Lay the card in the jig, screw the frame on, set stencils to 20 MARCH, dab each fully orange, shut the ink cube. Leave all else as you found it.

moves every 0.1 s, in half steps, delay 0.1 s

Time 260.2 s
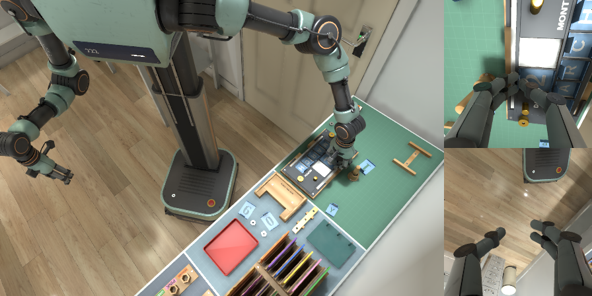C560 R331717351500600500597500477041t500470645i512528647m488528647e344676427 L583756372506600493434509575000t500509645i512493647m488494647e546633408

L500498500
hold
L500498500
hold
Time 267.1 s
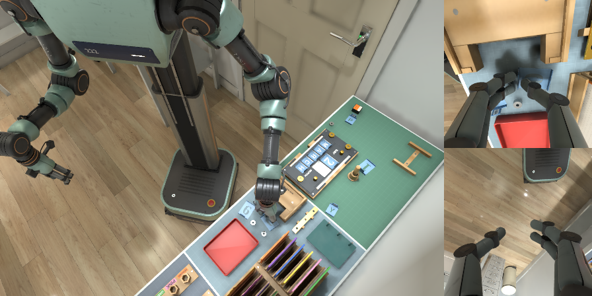C560 R331717351500600500597500477041t500470645i512528647m488528647e344676427 L511761327500600500553500415004t500512646i512490647m488490647e517666398

Lt500495500i500505500m500505500
L499496503t500498499i500501499m500500499
L501488502t500496498i500503498m500502498
L501472502502496499500t500496497
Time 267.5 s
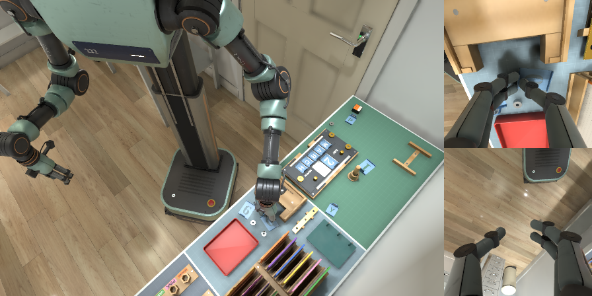C560 R331717351500600500597500477041t500470645i512528647m488528647e344676427 L511760327500600500553500415000t500509646i512493647m488492647e518665398

L502446506502482499500t500495498i500504499m500505499
L507426508500464500500
L512444515497436499500
L515474520497412499500
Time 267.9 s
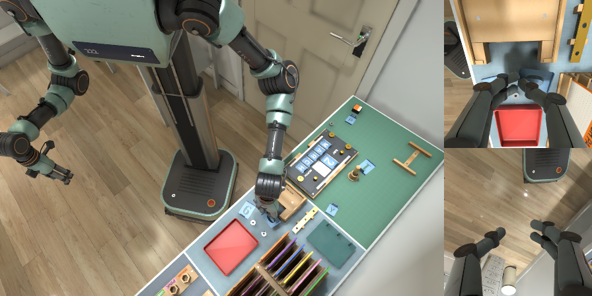C560 R331717351500600500597500477041t500470645i512528647m488528647e344676427 L512749328501600500569499427000t500509646i512494647m488493647e527659400

L515490520498404501500
L515492518498400501500
L515496520497400499500
L518496521496402499500
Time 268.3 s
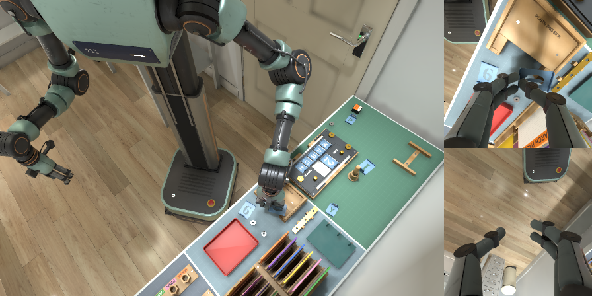C560 R331717351500600500597500477041t500470645i512528647m488528647e344676427 L515747332501600499600498491000t500509646i512494647m488493647e532654403

L523494524496400501500
L534494531496400501500
L556496538496402501500
L577496545496404501500
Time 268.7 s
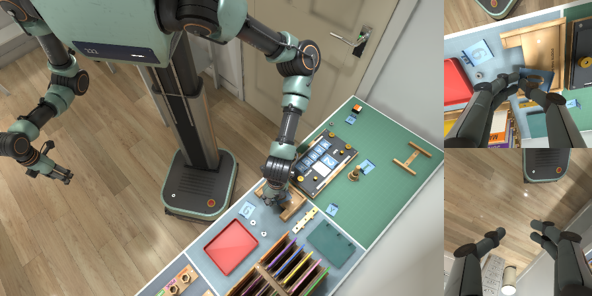C560 R331717351500600500597500477041t500470645i512528647m488528647e344676427 L522746337502600498580499560000t500509646i512494647m488493647e540645405

L592494552496404501500
L598494555496408501500
L598494555494412502500
L598494555494412502500
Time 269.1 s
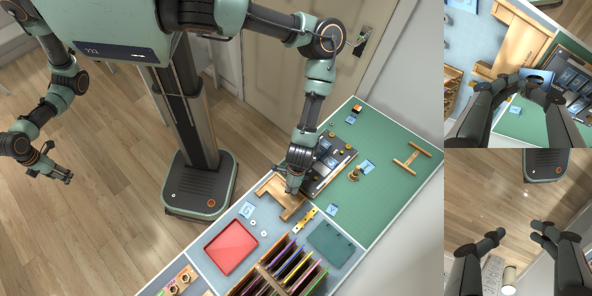C560 R331717351500600500597500477041t500470645i512528647m488528647e344676427 L542746348503600497522502598000t500509646i512494647m488493647e551624400

L597494553496412501500
L597494553496412501500
L589498549494420502500
L576502543496432501500
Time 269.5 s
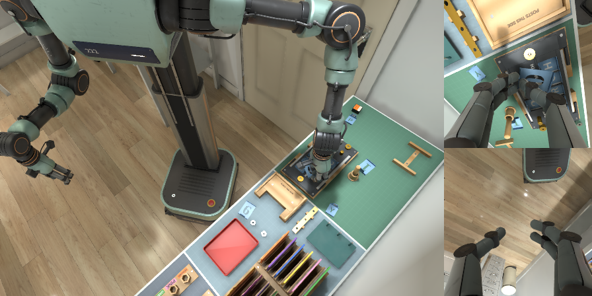C560 R331717351500600500597500477041t500470645i512528647m488528647e344676427 L563745359504600496459506591000t500509646i512494647m488493647e553615396

L554516532498452501500
L527526518498474501500
L507520508
L499506504499498498500
